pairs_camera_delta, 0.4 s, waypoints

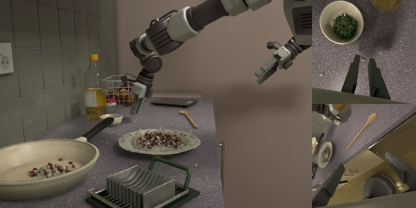R 419 -108 1254, -73 66 14, 35 20 92, 104. L -93 42 1262, -32 90 29, 32 -19 93, 20. Camera 318, -1 -98 -19

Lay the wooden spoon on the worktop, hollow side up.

R: position x=+0 y=+0 z=+0 | L: position x=-2 y=+31 z=+8 rotation rx=-0.1 ry=+1.6 rz=+0.6
